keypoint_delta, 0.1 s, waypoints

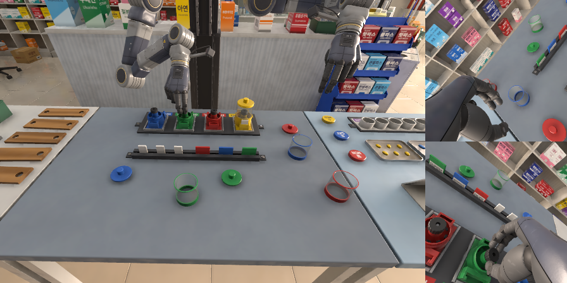R -97 367 629, 0 100 0, -8 0 -100, 21, tips 15 30 124, 24 65 125, 6 65 125, -10 43 56, -22 42 51. L 336 242 558, 0 100 0, 36 0 93, 29, tips 15 -25 125, 23 -69 126, 6 -69 125, -10 -40 66, -21 -39 60. Base. Camera 445, 1 64 77, 100 -2 0

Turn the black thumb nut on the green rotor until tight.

R500500500499500504501500495t500498500i500502500m500502500r500500500l500500500 L500500500499500496502500504t500500500i500500500m500500500r500500499l500500500 B500500500
